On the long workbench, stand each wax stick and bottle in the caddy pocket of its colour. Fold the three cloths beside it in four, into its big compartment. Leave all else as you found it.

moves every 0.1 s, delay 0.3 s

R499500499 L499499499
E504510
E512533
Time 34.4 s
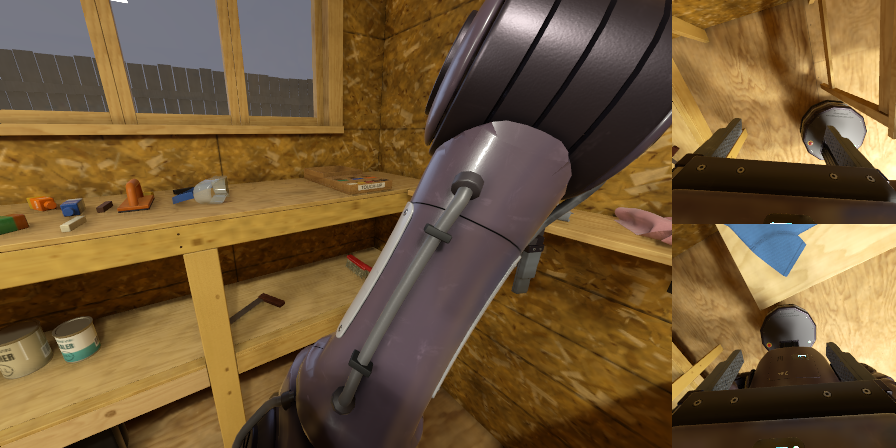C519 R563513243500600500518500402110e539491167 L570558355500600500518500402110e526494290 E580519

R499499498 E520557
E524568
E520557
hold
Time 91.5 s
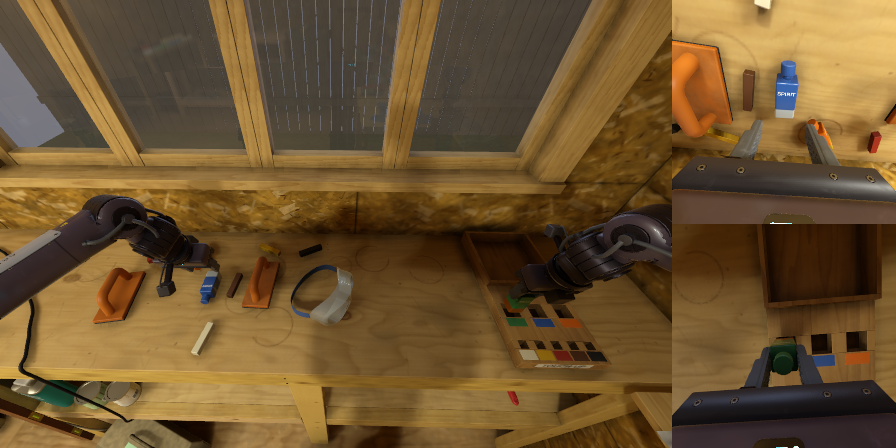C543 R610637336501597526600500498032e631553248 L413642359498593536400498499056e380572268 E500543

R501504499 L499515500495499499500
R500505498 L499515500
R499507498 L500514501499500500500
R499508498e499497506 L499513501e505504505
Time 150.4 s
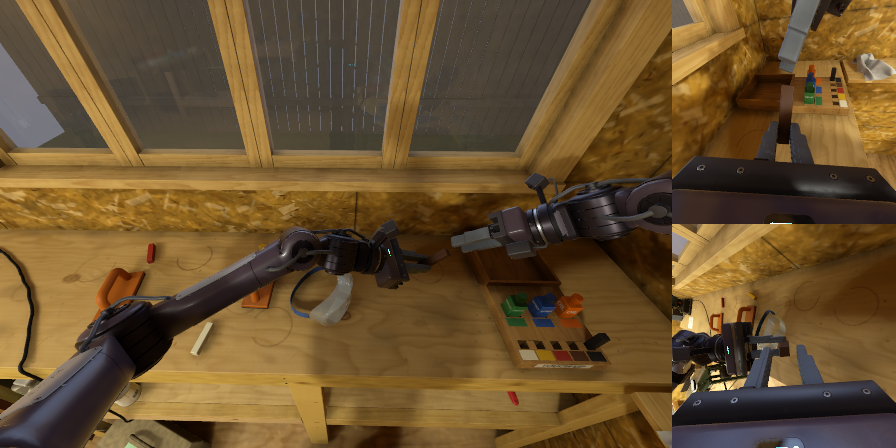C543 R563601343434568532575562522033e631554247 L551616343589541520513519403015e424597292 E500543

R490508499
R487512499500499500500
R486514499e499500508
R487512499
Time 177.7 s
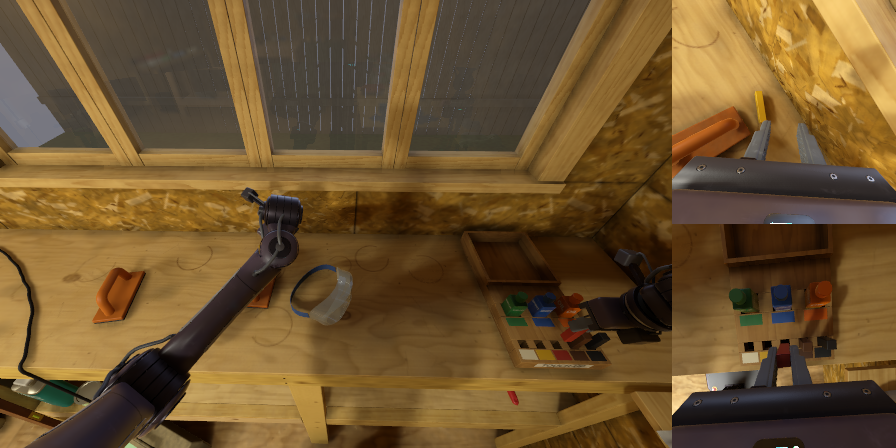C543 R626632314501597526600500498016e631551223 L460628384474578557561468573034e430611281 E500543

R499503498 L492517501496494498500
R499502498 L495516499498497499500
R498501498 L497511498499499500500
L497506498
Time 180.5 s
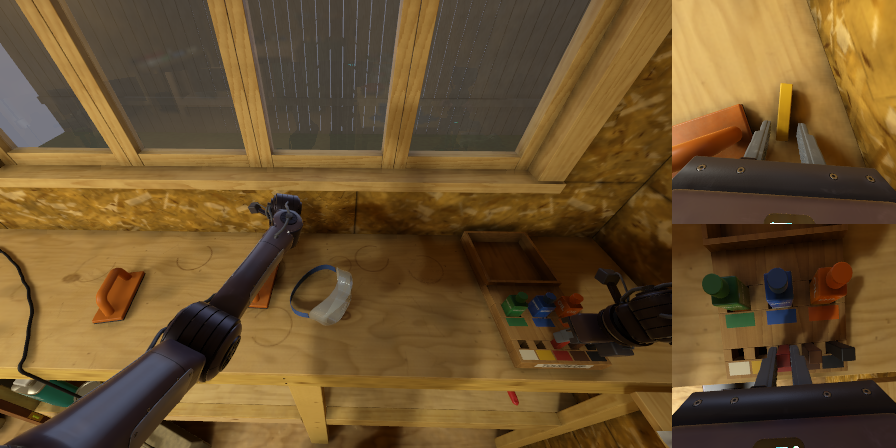C543 R626645314501596526600500498016e631551226 L452658389470594515544500590034e450600293 E500543

hold
L498499498
hold
hold
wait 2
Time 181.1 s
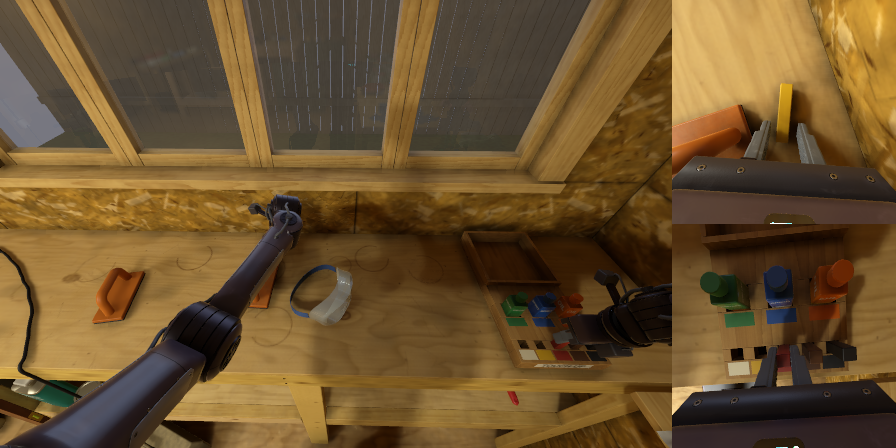C543 R626646314501596526600500498016e631551226 L452659389470594515544500590034e450600293 E500543

hold
R499499499500500500508 L498499498500500500497
hold
L499499498
hold
L499499498500500500497
hold
L499499498500500500497
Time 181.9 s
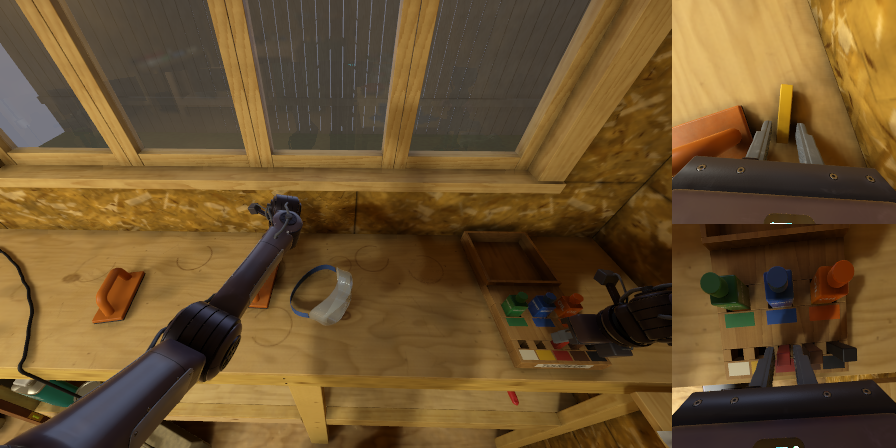C543 R626646314501597526600500498024e631552226 L452659389470594515544500590031e450599293 E500543

hold
L499499498500500500497
hold
L499499498501500500497
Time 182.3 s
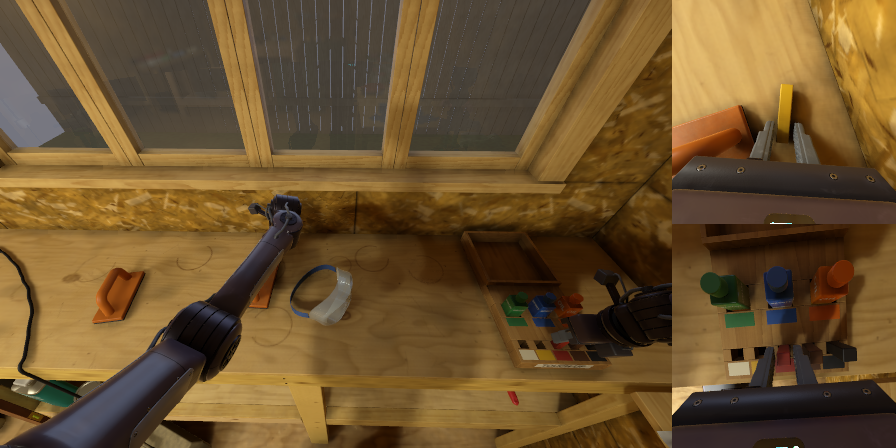C543 R626646314501597526600500498024e631552226 L452659389470594515544500590025e450599293 E500543

hold
L498499498500500500497
hold
L499499498500500499497
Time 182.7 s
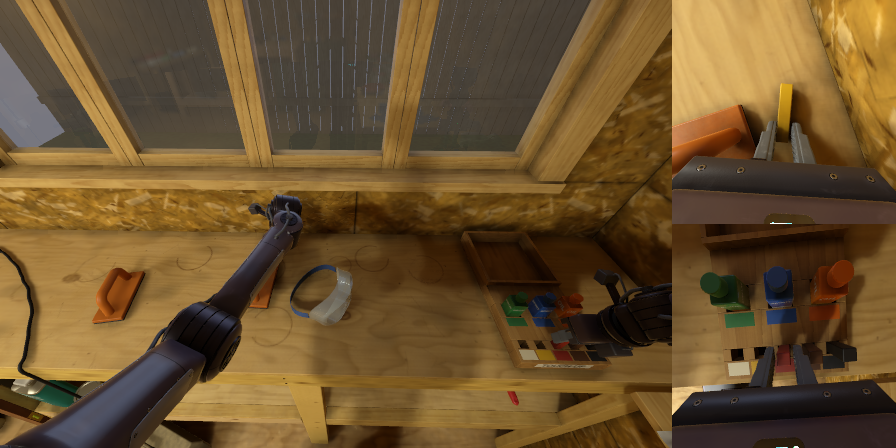C543 R626646314501597526600500498024e631552226 L452659389470594515544500590019e450600293 E500543

L499499498
L499499498500500500497
hold
hold
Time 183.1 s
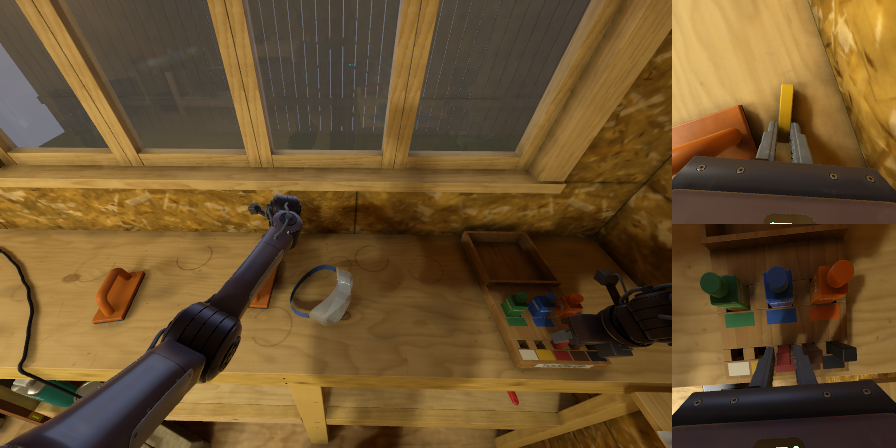C543 R626646314501597526600500498024e631552226 L452659389470594515544500590016e450600293 E500543

hold
R499498499 L498496498
L498493497
R499497499 L498487495501500500500
R499496498 L498480493503500500500
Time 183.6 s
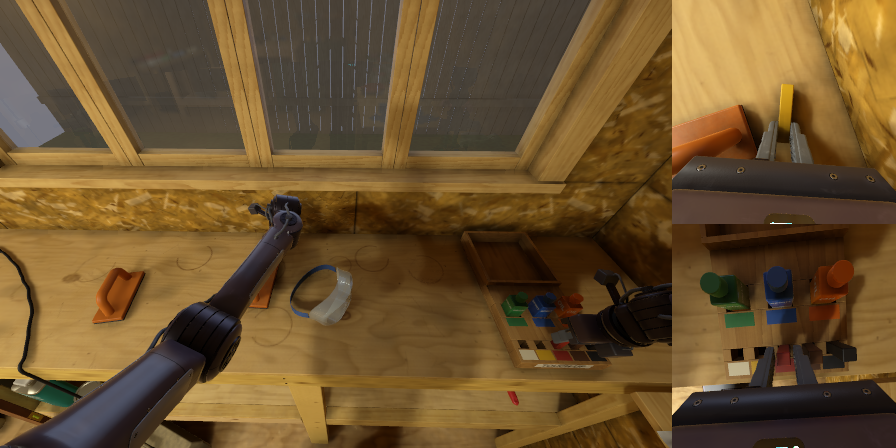C543 R626646314501597526600500498024e631552226 L452659389470594515544500590015e450600293 E500543

R498494498 L499473490505499500500
R498493498 L499467487508500500500
R499493499 L499464485511501500500
R499492499 L500464484512501500500
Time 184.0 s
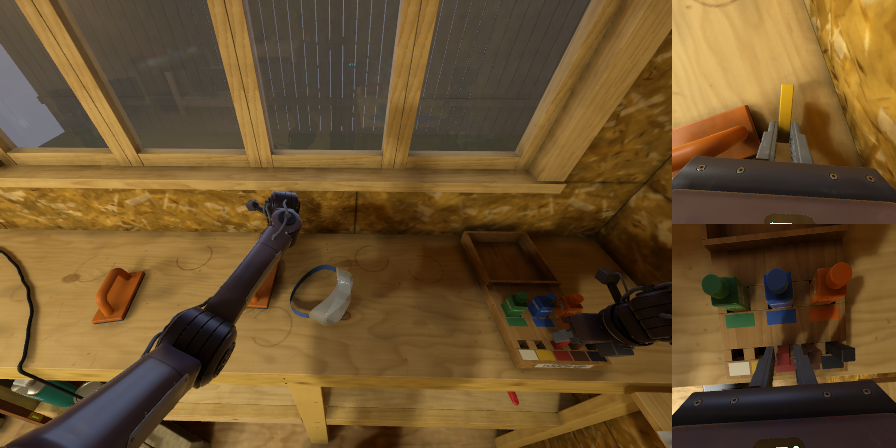C543 R626645314501597526600500498024e631551225 L452653387470594517545498590015e447602291 E500543

R499490499 L504467484512503501500
R499490499 L509473486512506501500
R499489499 L513481489511510501500
R499488500 L517488491510513502500
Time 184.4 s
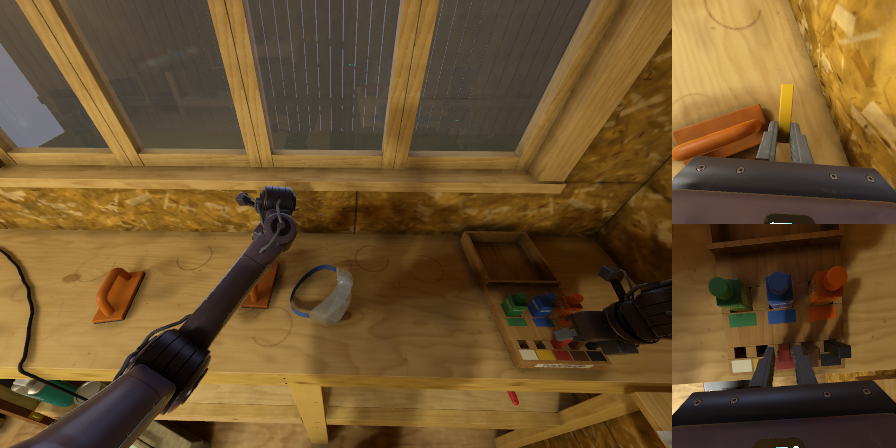C543 R626642314501596526600500498024e631551225 L452638382470590532545484588015e435608285 E500543

R498487500e501504501 L520492492508515502500
R497486499 L522494493508516502500
R497485499500500501500 L523495494508516502500
R496485500 L522495493508516503500
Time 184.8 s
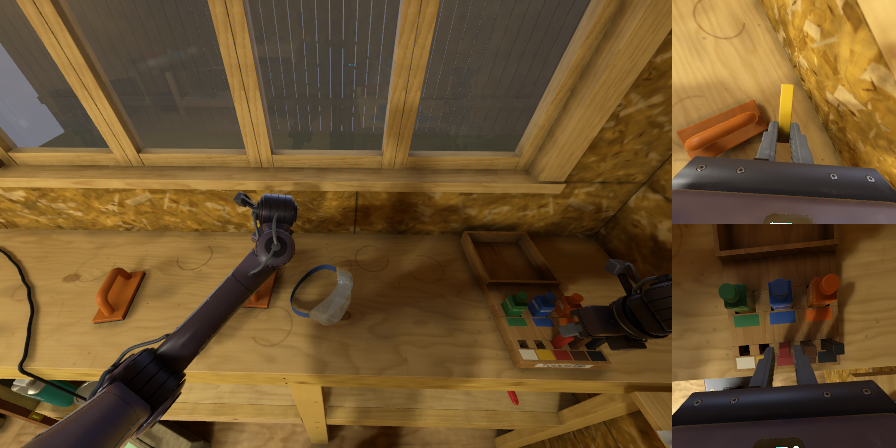C543 R626638314501596526600500498024e631551224 L458629377475582551558471576015e428612279 E500543

R493485502501500502500 L522495493508516503500
R490485503501499503500 L523496493508516502500e505510481
R488484504501499503500 L524496492508516502500
R485485506501499504500 L524495492507516502500
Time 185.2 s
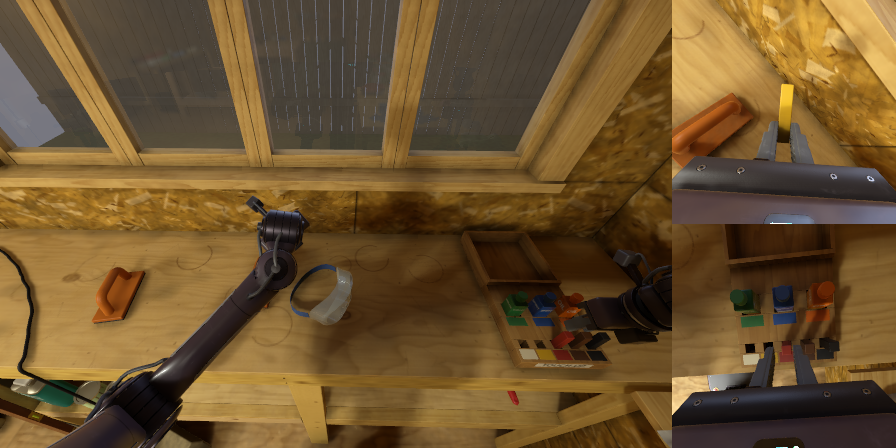C543 R625631315500596526600501498024e631551223 L469627374486575565576466555015e428616272 E500543

R480486508501498506500 L523495492507517503500
R476486509501497507500 L523496492508517503500
R472486511502497508500 L524496491508516502500
R469486513502497509503 L523495491508516502500
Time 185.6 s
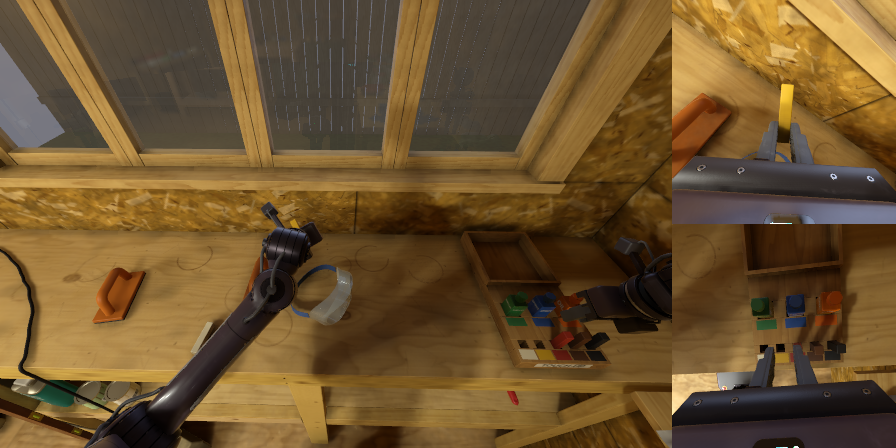C543 R620625317494596528600506499024e631552225 L480625372501566575588464531015e430621263 E500543

R468487513502497510500 L523495491508516502500
R468487513502497510500 L524496491508516502500
R469487513502497510500 L524495490508517502500
R470487512502497510500 L524495490507517503500
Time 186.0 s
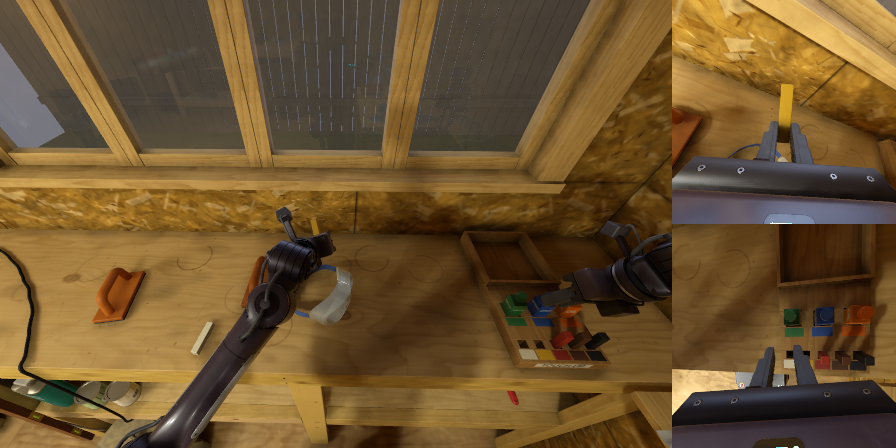C543 R608619322481594529598519504024e631552229 L491624368519557580594466503015e434625254 E500543

R471488511502498509500 L523496490507516503500
R472489511502498508500 L523496490508516502500
R473489510502497508500 L524496489508516502500
R475489509502497508500 L524495489507517502500
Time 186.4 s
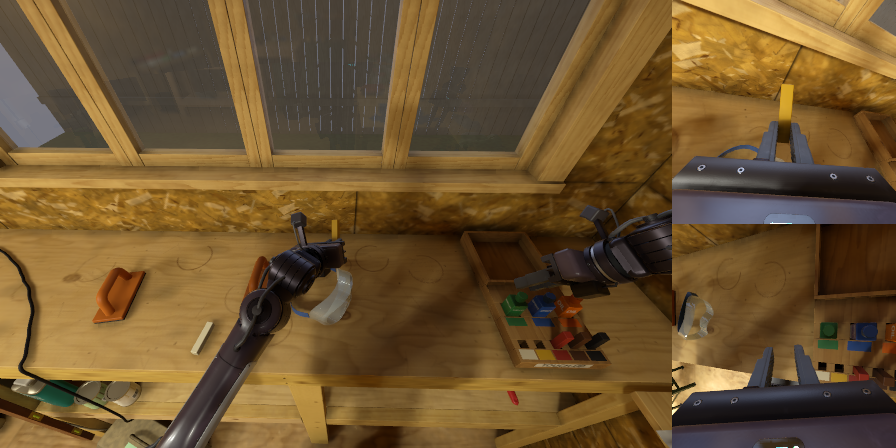C543 R595614329466589531594533509027e632552234 L502622364537549579592471475015e436627249 E500543

R477490509502498507503 L524495489508517502500e497497511
R479491508501498507500 L523495489508516502500
R480491508501498506500 L523496489507516503500
R481491507502499506500 L523496489507517503500
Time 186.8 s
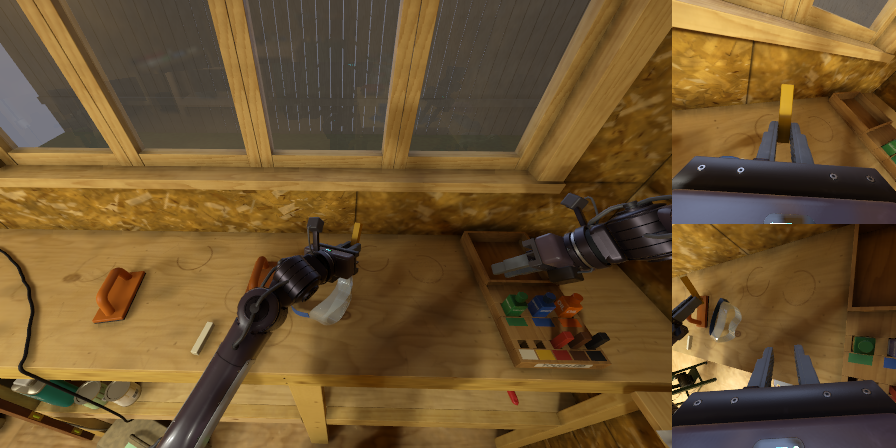C543 R584609334454583532589544513027e632553238 L514620360554542573584479450015e437627249 E500543

R482492506502498506500 L523496489508517502500
R483493505501498505500 L523496487508516502500
R485493505501499504500 L522496487508516502500
R487493504501499504500 L522495488508517502500
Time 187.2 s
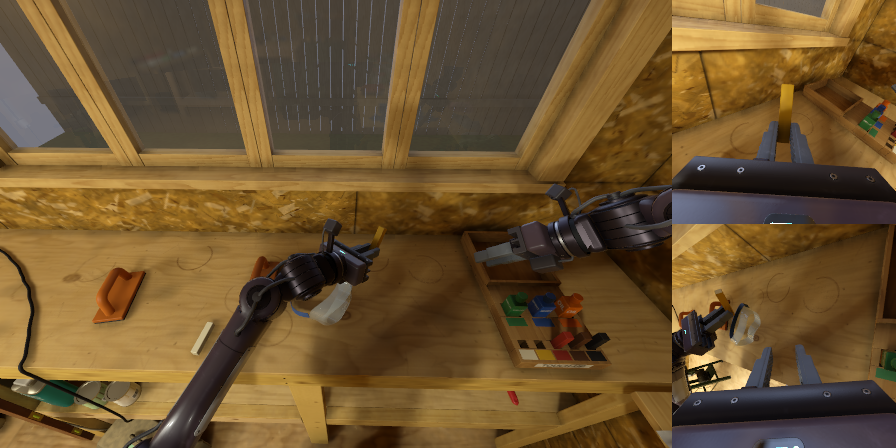C543 R575606338445577532583553516030e631553242 L525619356570537561569489428015e435625255 E500543

R488494503501499504503 L522496488507517503500
R489495503501499503500 L522496488507516503500
R491496502501499502500 L522496487508516502500
R492496502501499502500 L520496488507515502500
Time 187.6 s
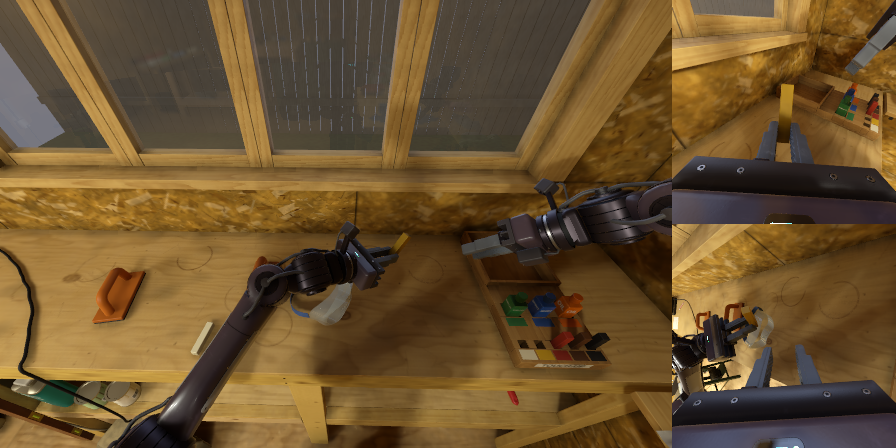C543 R569603341439573531579558519030e631553245 L535617351583533546548501412015e435623262 E500543

R493496501500499502500 L517497489506513502500
R494497501500500502500 L513497491505511501500
R496498500 L508498494503507501500
R497499499 L504498496502504501500
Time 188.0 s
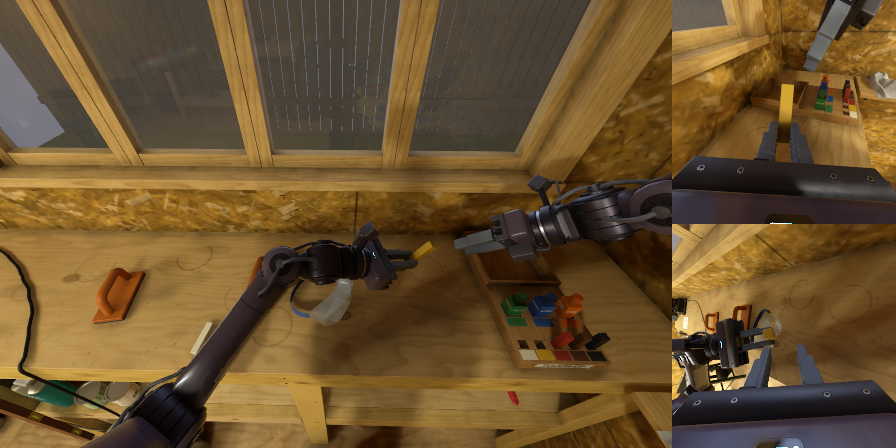C543 R565602342436570531576561521033e631554247 L545616346590532528525513404015e438619271 E500543

hold
hold
hold
R498500499 L499499499
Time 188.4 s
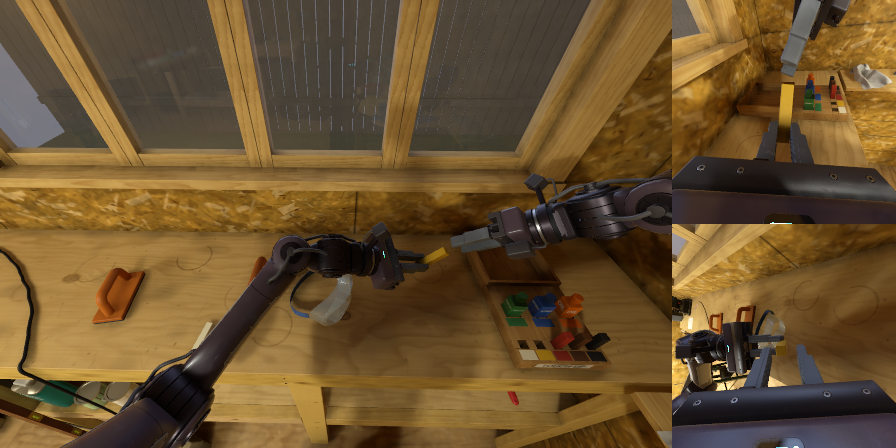C543 R563601343434569531575563521033e630554247 L550616343593533519513518403015e439616276 E500543

R496502499
R493505498
R490507498
R487509499501499500500
R485511499
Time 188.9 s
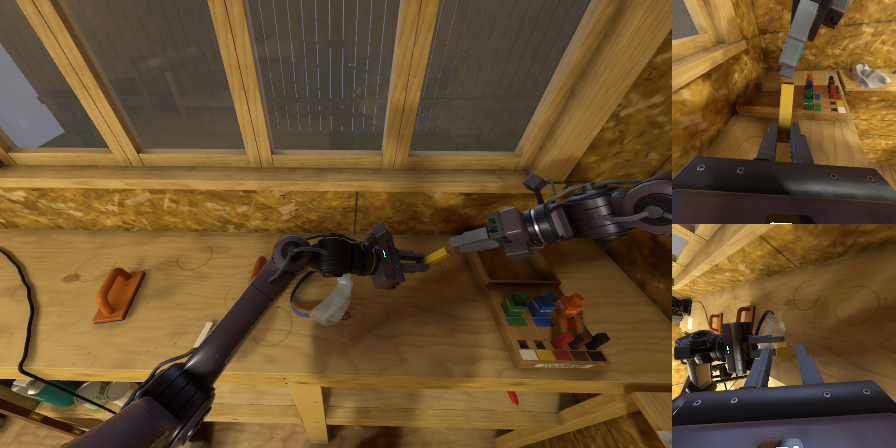C543 R563602343434569531575562521033e630554248 L550616343593533519513519403015e440616276 E500543

R487511499
R490509499
R492506498
R495502498
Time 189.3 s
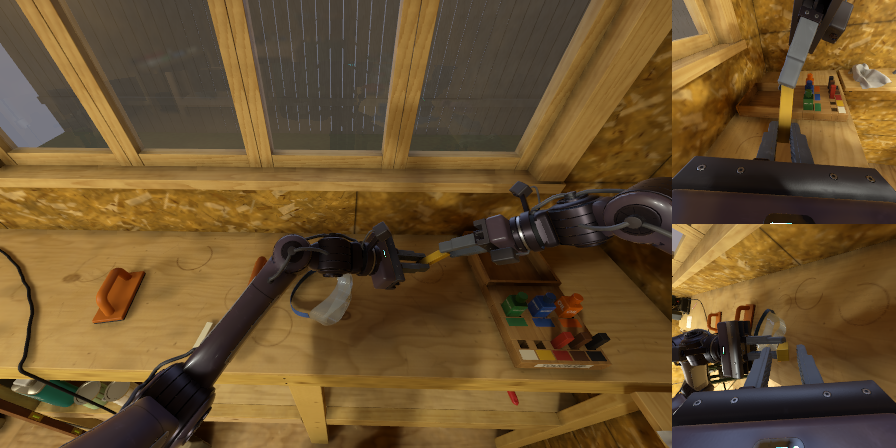C543 R557607343434568531575562522033e630555250 L550616343593533519513519403015e440616276 E500543

R497500499 L499499498
hold
hold
R499499499500499500497
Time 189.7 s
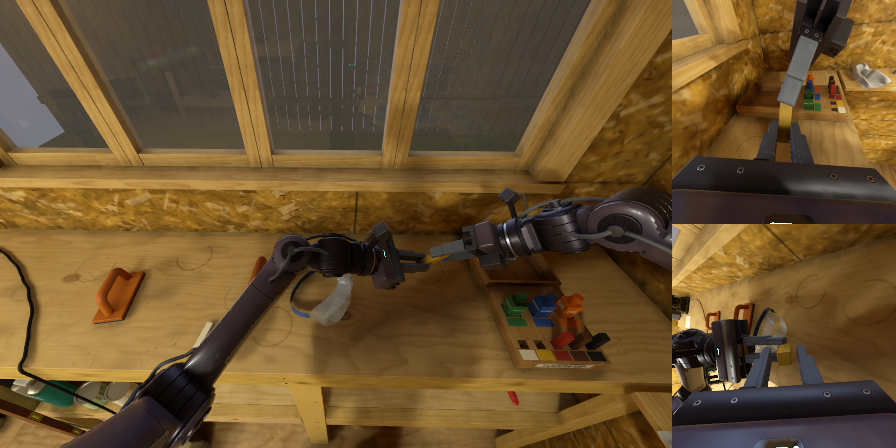C543 R555609343434568531575562522033e630556251 L550616343593533519513519403015e440616276 E500543

hold
hold
R499499498500501499497
hold
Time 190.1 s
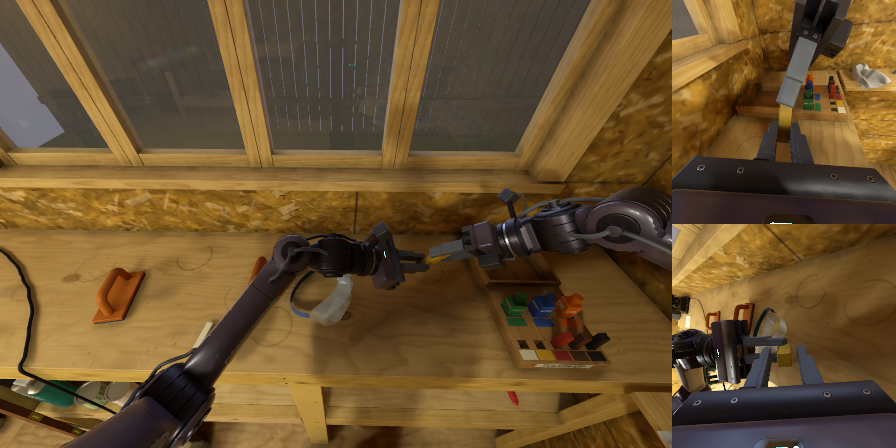C543 R555609343434568531575562522033e630556251 L550616343593533519513519403015e440616276 E500543

R499499499500500500497
hold
R498499499500500500497
hold
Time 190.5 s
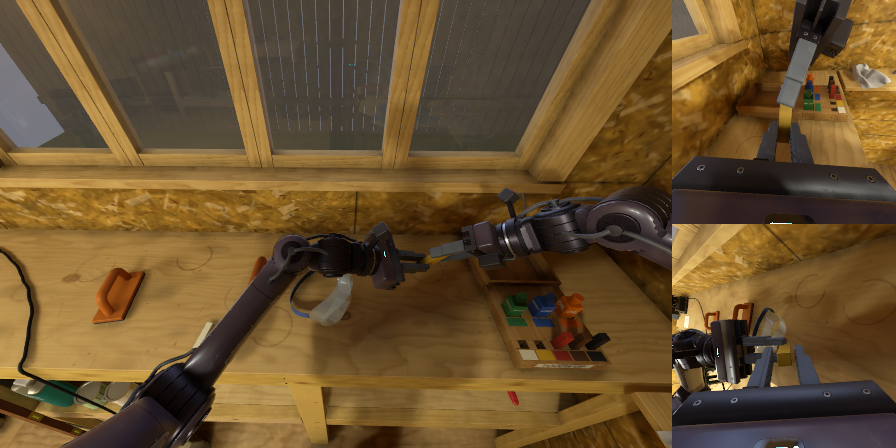C543 R555609343434569531575562522028e630556251 L550616343593533519513519403015e440616276 E500543

R499499498500500500497
R499499498
R499499498500500500497
hold
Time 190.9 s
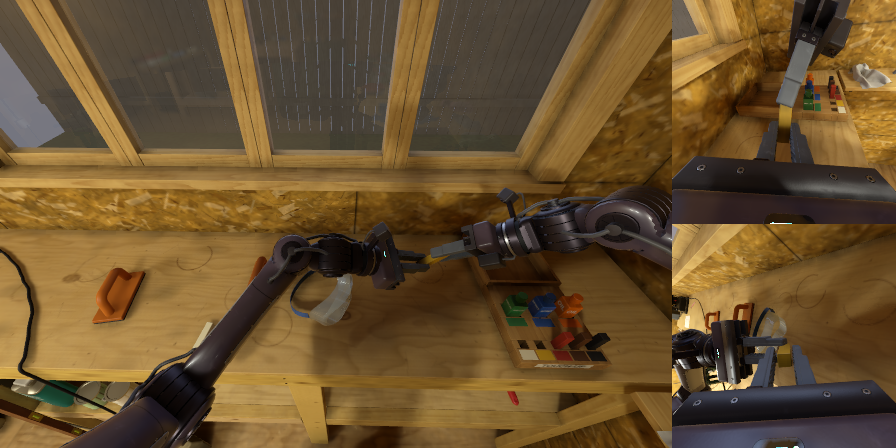C543 R555609343434569531575562522022e630556251 L550616343593533519513519403015e440616276 E500543

R498499499501500500497
hold
hold
hold
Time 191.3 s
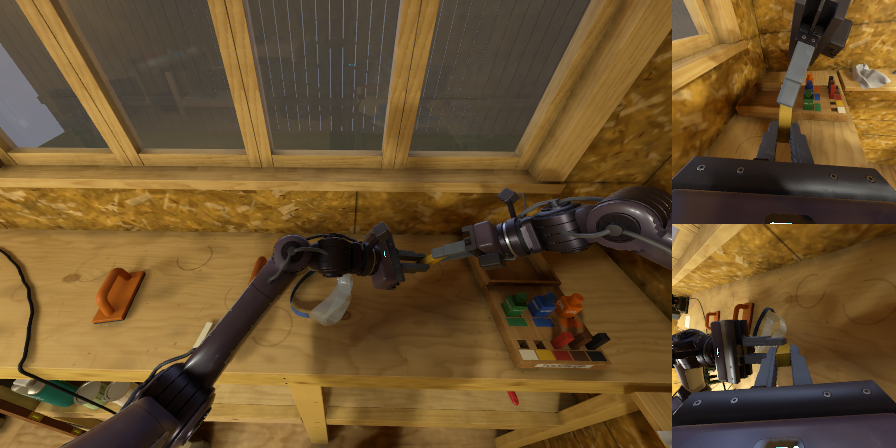C543 R555609343434569531575562522016e630556251 L550616343593533519513519403015e440616276 E500543

hold
L499499498500500500522
hold
R499499499500500500500
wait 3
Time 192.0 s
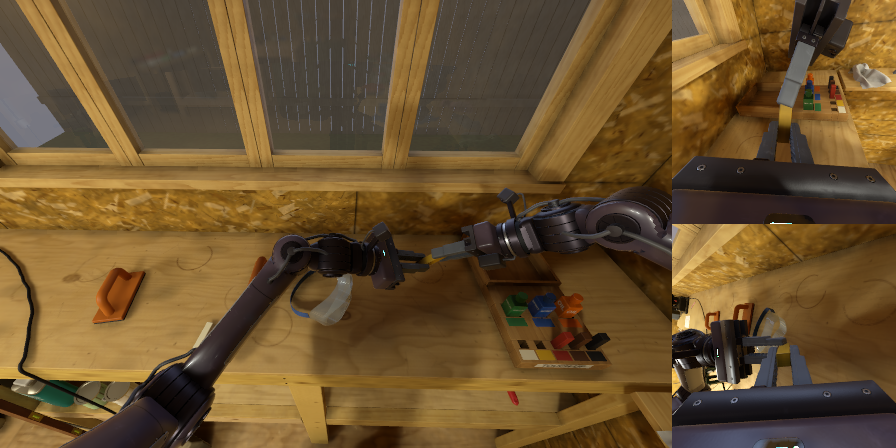C543 R555609343434568531575562522016e630556251 L550616343593533519513519403017e439616276 E500543

L499499499
hold
R499499498 L497499499
R500498498 L494499498
R502496498 L488498497500499500500
R503494498 L481498496499498500500
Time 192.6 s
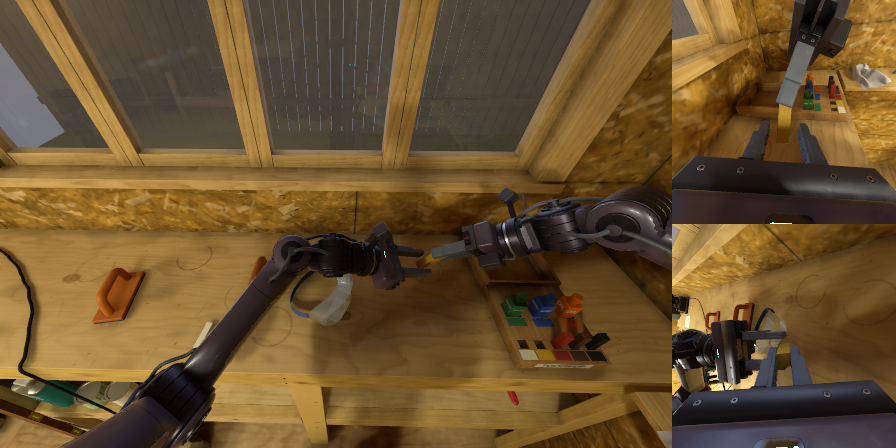C543 R555609343434568531575562522016e630556251 L550616343593533519513519403037e440616276 E500543

R505492497500500499500 L472499494498496501500
R508491496 L463500493497493502500
R511491495499500498500 L455500493496489503500
R514491494499501497500 L451502491495487504500
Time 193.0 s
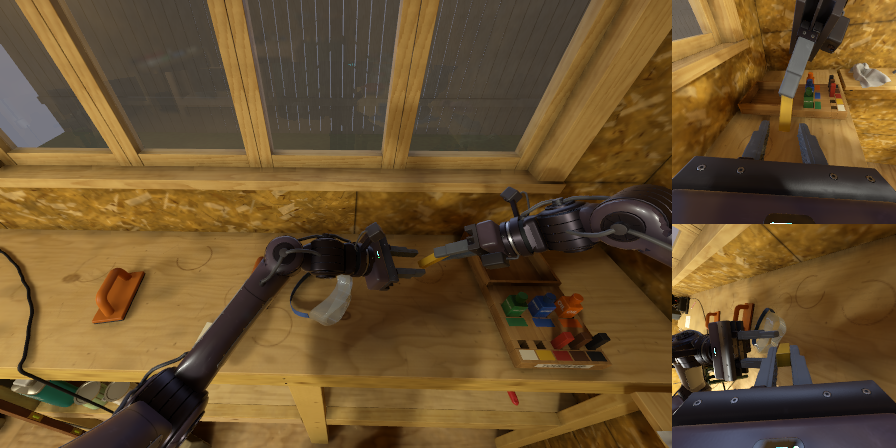C543 R556608343434568531575562522016e630555250 L545615343592533520515518403037e436617274 E500543

R519493493500501496500 L449503491494485504500
R524496490499502494500 L447504491494484504500
R529500486498503491500 L446504491493484505500e474499472
R534505482498504488500 L446504491493484505500
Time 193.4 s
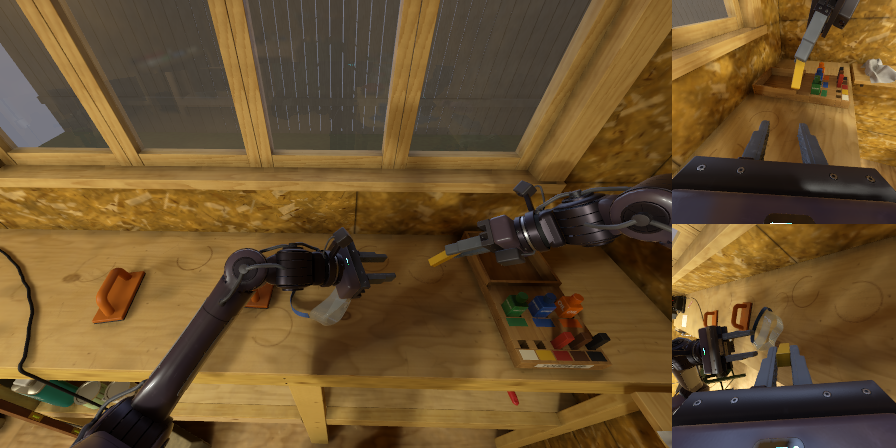C543 R561604342436571531577560521016e631554248 L527616340586539532529513405037e424619264 E500543

R539508479497504485500 L446504491493484505500
R543511477496505484500 L445505491493484505500
R545512476496505483500 L444505491494484505500
R545512475496505482500 L444505490493484505500
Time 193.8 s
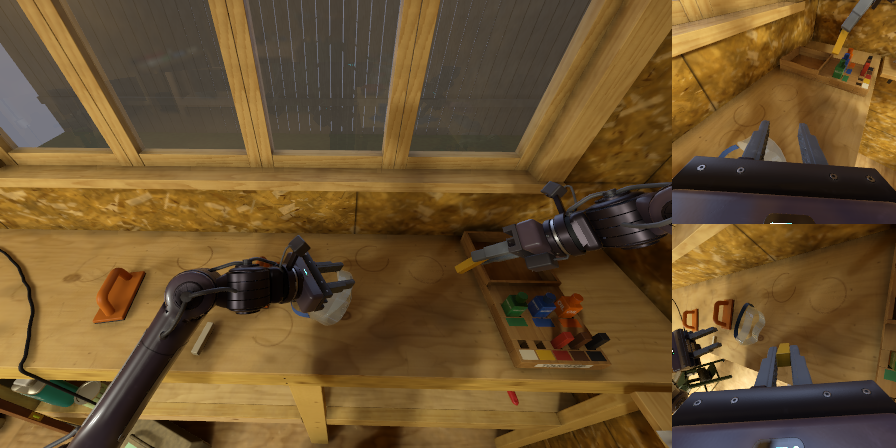C543 R575605336448579532585550516016e632553241 L504618336573549547551507414037e412619251 E500543

R545513475496505483500 L446506490492484505500
R544514476497505484500 L447508490492484505500e482487482
R538515479497504485500 L448510490491485505500
R530518483497504488500 L449511490490485505500
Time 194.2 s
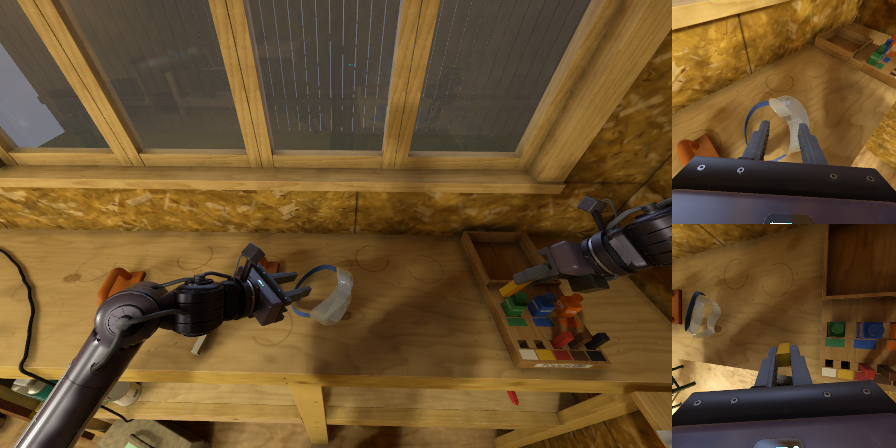C543 R595610326472591530596527507016e632552234 L479620332556559558570504428037e399613240 E500543

R521521488498503491500e499502494 L449512490490485505497e478476491
R513523492499502494500 L449513490490485505500e473468492
R507523495500501497500 L450513489490485505500e471461494
R503523497 L452513488490486505500e474459495
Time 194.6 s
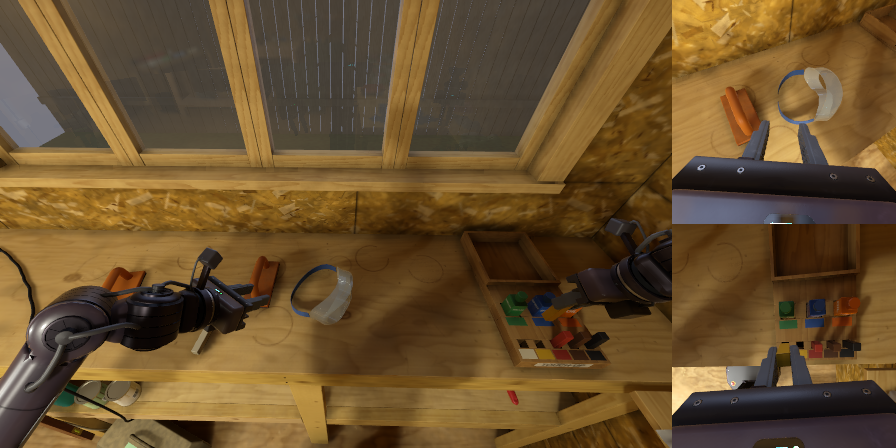C543 R612617317494596527600506500016e631550228 L457624328537571560584501446037e391606233 E500543

R501520498500500499500 L455515489490487504500e482467496
R500518498 L460517490491488504500e490479496
R499515499 L469519491493491504500e492483496
R499511499 L478521493496494503500e495487496
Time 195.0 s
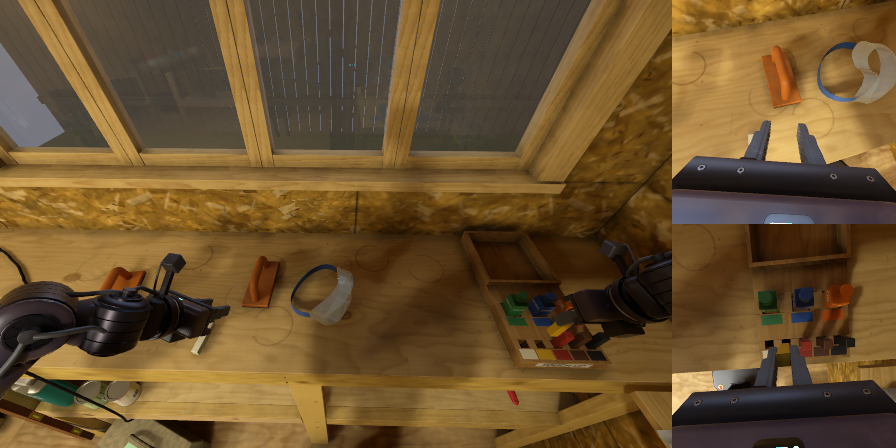C543 R617628315500597526600501498016e632551226 L436629324519582555594501466034e379590228 E500543

R500508499 L486519496497496501500
R500504498 L493513497
R500501499 L497507498500499501500
R500500499
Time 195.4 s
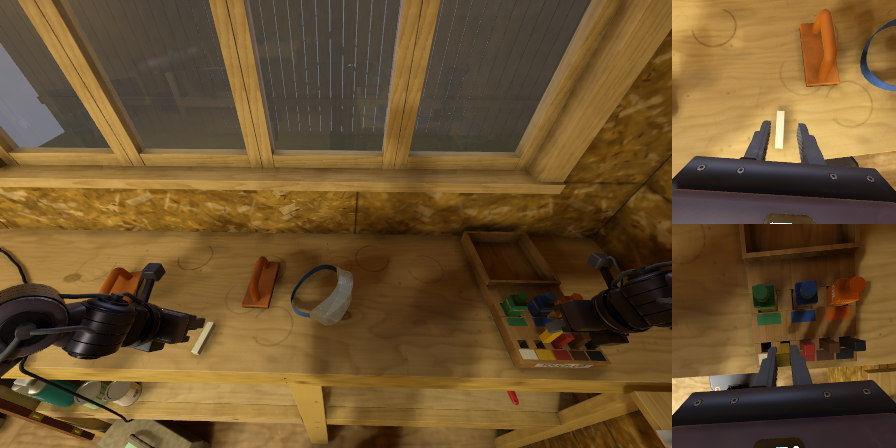C543 R617635315500597525600500498016e632551227 L422638321507588547598503480034e376583225 E500543

hold
hold
R499499499
hold
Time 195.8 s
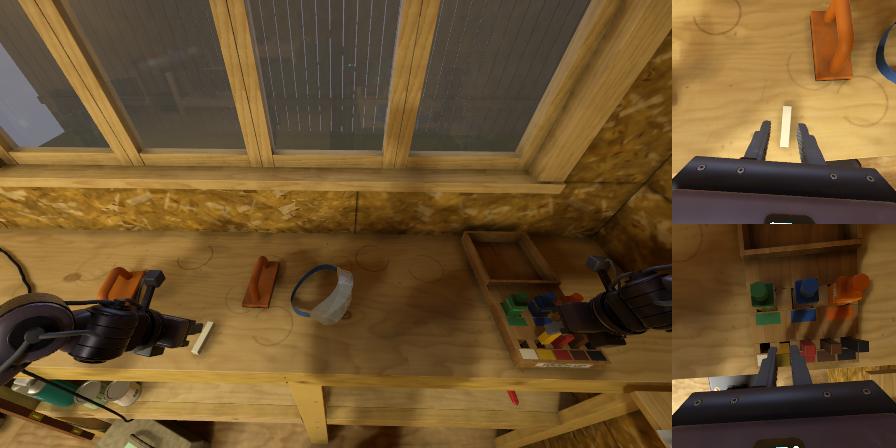C543 R617637315500597525600500498016e632551227 L420642320505589546598504482034e376583225 E500543

hold
L500500499
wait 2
L500501498
R500500499 L500502497499500499500
L499504495498500499500
R500501498 L498506494498500500500
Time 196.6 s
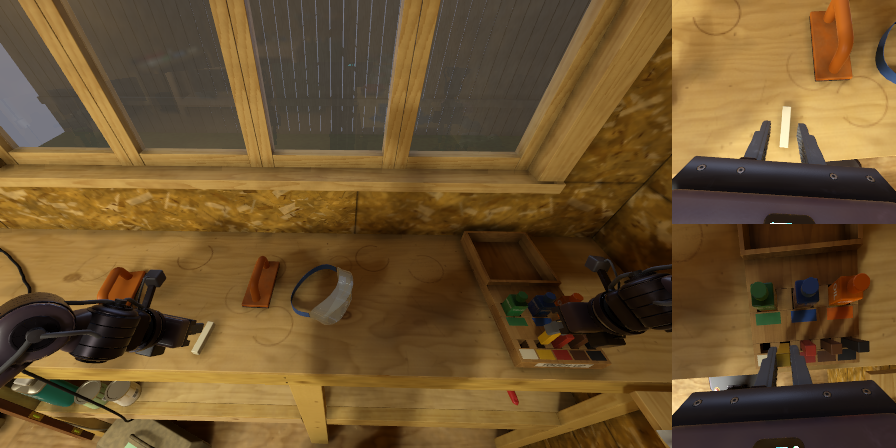C543 R617637315500597525600500498016e632551227 L420642320505589546598504482034e376583225 E500543

R500501498 L499509492497500500500
R500502498 L499511491496500499500
R500503499 L499513491496500499500
R500503499501501500500 L500515491496500499500
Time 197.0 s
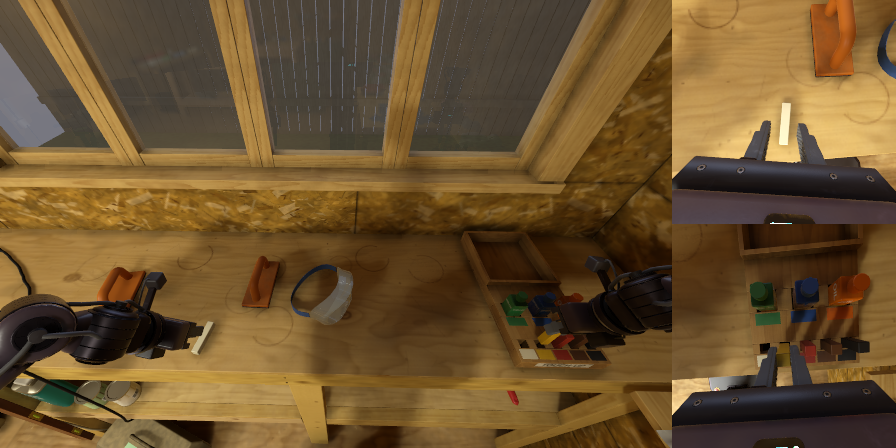C543 R617637315500597525600500498016e632551227 L420644319506590544598503482034e376584225 E500543

R500505499 L499514494497500499500
R499507498 L499513497498500499500
R499508499 L500512500
R499508499 L500511501
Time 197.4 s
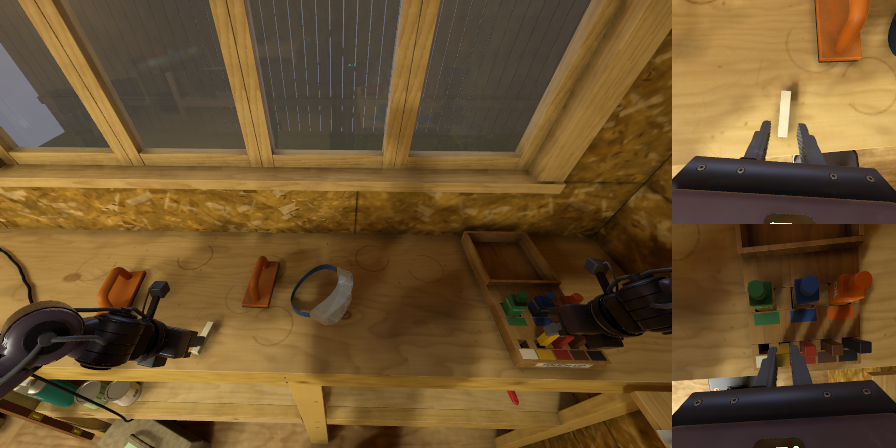C543 R617639315501597526600500498016e632551227 L420650316507592538598501482034e377584225 E500543

R499508499 L501509500
R500507499 L500507501
R500506499 L499505500
R499504499 L500504500
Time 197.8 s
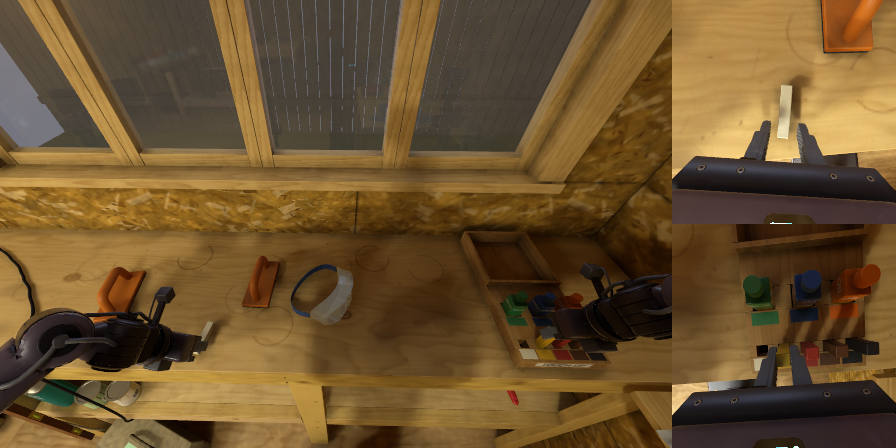C543 R617642315501597526600500497016e632551228 L420656316507593537598499482034e377586225 E500543

R499502499 L500503499
R500501499 L499501499
L499500499
hold
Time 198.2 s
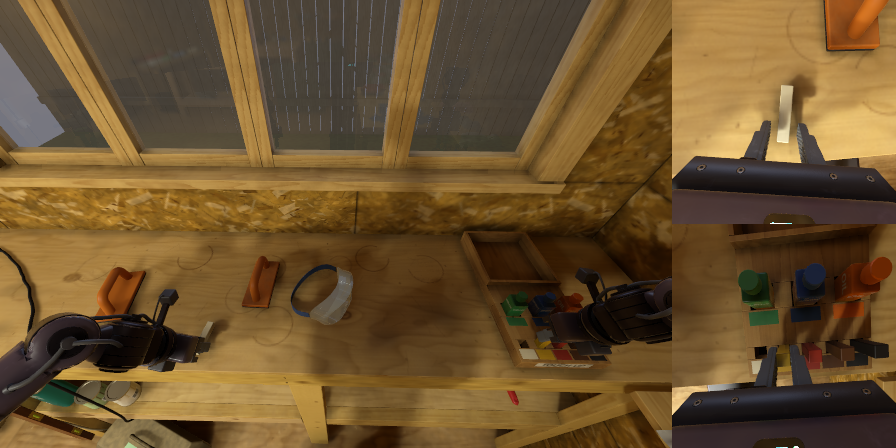C543 R617646315501597526600500497016e632551229 L420658316507593537598499482034e378587225 E500543

hold
R499499498500500500508 L500500499500500500497
hold
R500499499
hold
L499499499500500500497
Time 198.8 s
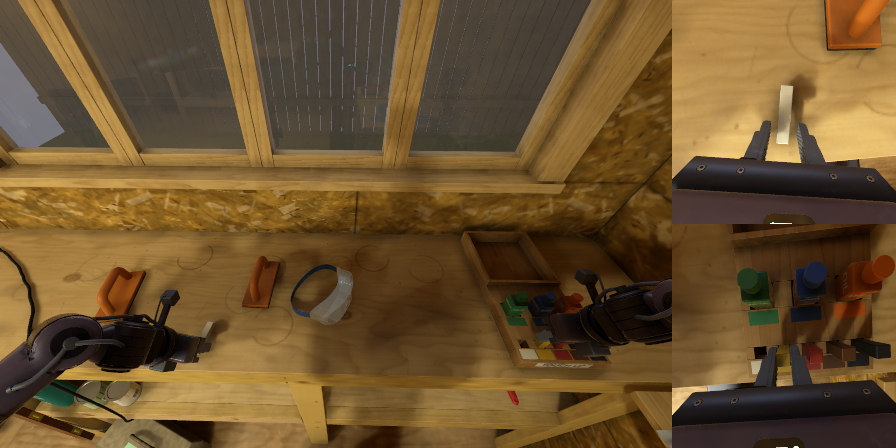C543 R617646315501597526600500497016e632552229 L420659316507593537598499482034e378587225 E500543

hold
L499499499500500500497
hold
L500500499500500500497
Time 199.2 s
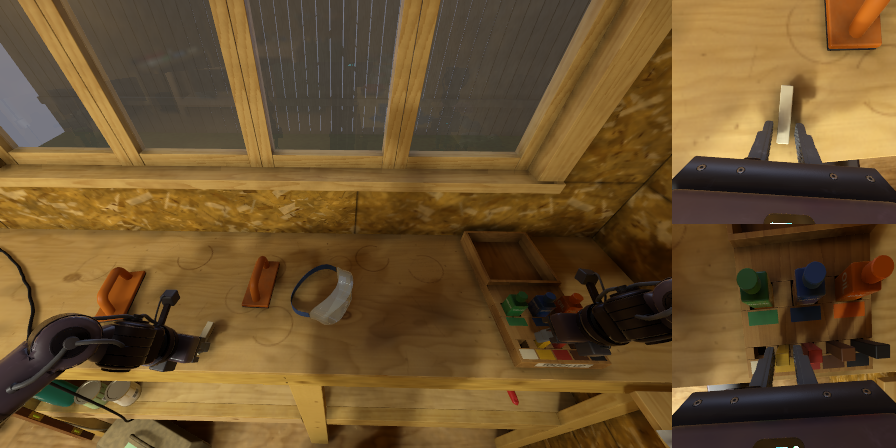C543 R617646315501597526600500497024e632552229 L420659316507593537598500482028e378587225 E500543

hold
L499500498500500500497
L499499498
L500499499501500500497
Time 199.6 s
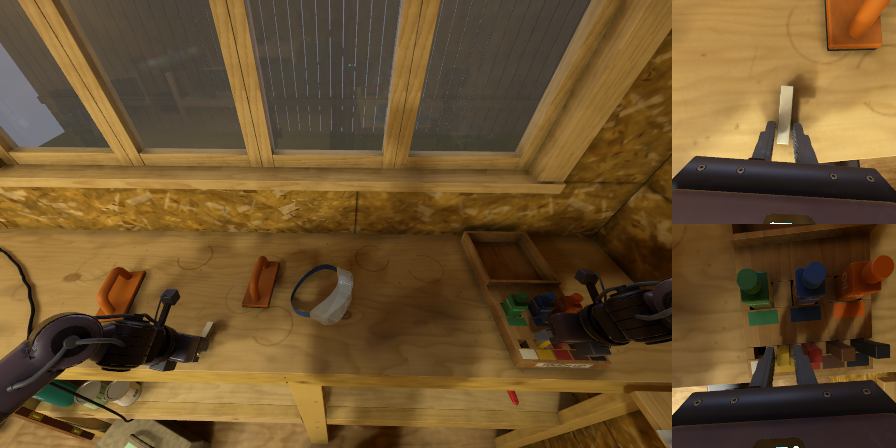C543 R617646315501597526600500497024e632552229 L420659317507593536598500482022e378588226 E500543

hold
L499500498500500500497
hold
L499500499500500500497
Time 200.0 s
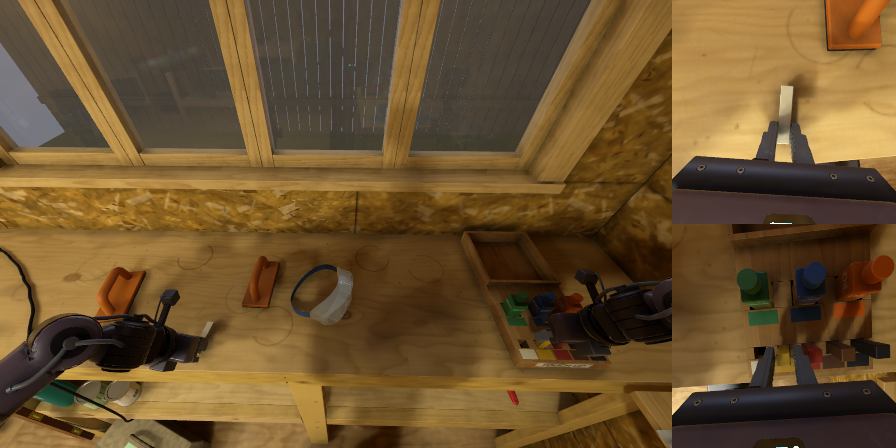C543 R617646315501597526600500497024e632552229 L420659316507593537598500482016e378587225 E500543

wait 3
R499499499 L500497499
R499498499 L500494499
R499495499 L499488501501500500500
R500493499 L499482502502500500500
